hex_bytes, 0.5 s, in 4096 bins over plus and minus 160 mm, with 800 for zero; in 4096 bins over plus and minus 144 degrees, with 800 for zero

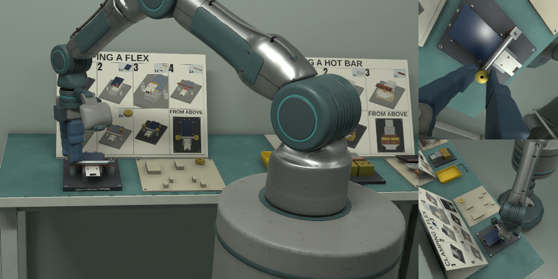R -290 663 1613, 5 100 -7, 54 -8 -84, 24. Camera 727, 2 34 94, 100 -7 0

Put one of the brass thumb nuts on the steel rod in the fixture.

7707B27FC8037B5B85D43
